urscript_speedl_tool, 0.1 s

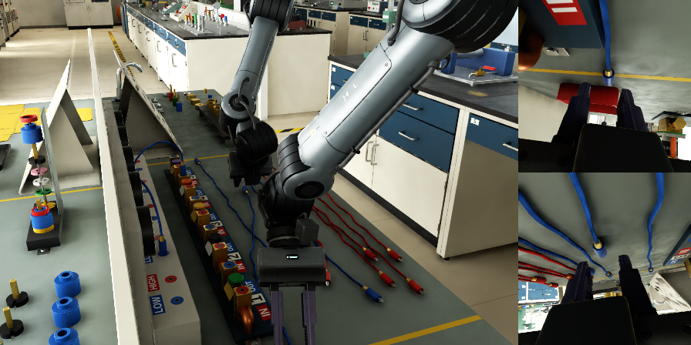R -36 462 1060, -15 71 69, -98 0 -21, 32. L 47 463 512, 2 71 -71, 100 0 3, 32. Base. Camera 493, 0 39 92, 100 0 0

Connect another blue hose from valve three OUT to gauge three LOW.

speedl(in_tool([0.026, -0.001, 0.026, 0.00, 0.00, 0.00]), a=5) # right
rq_move(197) # right
speedl(in_tool([0.028, 0.009, 0.021, -0.02, 0.02, -0.04]), a=5) # left
rq_move(197) # left
set_base([0.000, 0.000, 0.00])
